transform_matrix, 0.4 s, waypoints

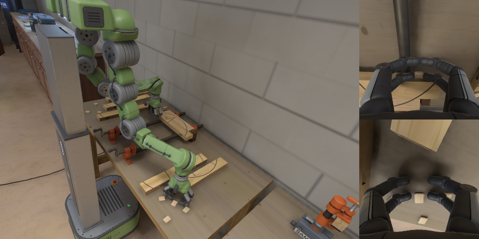R 170 -568 1, 0 0 -100, 43 -90 0, 32, tips 18 -24 131, 18 24 130, -18 24 130, -18 -24 131. L 419 26 65, 0 0 -100, -1 100 0, 0, tips 18 8 130, 18 -5 130, -18 -16 131, -18 16 131. Base. Camera -280 -978 807, 59 62 -52, 77 -63 13
right matrix: 0.905 0.426 0.002 0.170 0.426 -0.905 -0.003 -0.568 0.001 0.004 -1.000 0.001; gripper: 0.032; thumb: 0.018 -0.024 0.131; index: 0.018 0.024 0.130; middle: -0.018 0.024 0.130; ring: -0.018 -0.024 0.131
left matrix: -1.000 -0.014 -0.002 0.419 -0.014 1.000 -0.002 0.026 0.002 -0.002 -1.000 0.065; gripper: 0.000; thumb: 0.018 0.008 0.130; index: 0.018 -0.005 0.130; middle: -0.018 -0.016 0.131; ring: -0.018 0.016 0.131
base: 0.000 0.000 0.000

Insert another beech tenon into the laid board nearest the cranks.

right matrix: 0.895 0.446 0.001 0.170 0.446 -0.895 -0.001 -0.568 0.000 0.002 -1.000 0.001; gripper: 0.020; thumb: 0.018 -0.018 0.131; index: 0.018 0.017 0.130; middle: -0.018 0.018 0.130; ring: -0.018 -0.018 0.131
left matrix: -1.000 -0.014 -0.002 0.420 -0.014 1.000 -0.003 0.026 0.002 -0.003 -1.000 0.066; gripper: 0.021; thumb: 0.018 0.021 0.131; index: 0.018 -0.020 0.131; middle: -0.018 -0.022 0.131; ring: -0.018 0.022 0.131
